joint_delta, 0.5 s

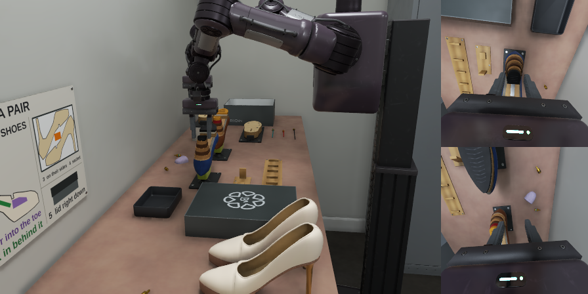R joints 117 15 -132 70 -66 36 -136, 601 -152 232, 0 0 -100, 99 17 0, 44. L joints 111 22 -117 96 -69 17 83, 493 88 184, 0 0 -100, 98 19 0, 41. Torso joints 763. Base. Camera 30 1198 507, 32 -90 -29, -94 -33 -2

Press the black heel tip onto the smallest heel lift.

R521530515558493482520500 L513502509507486513502506 B500500500
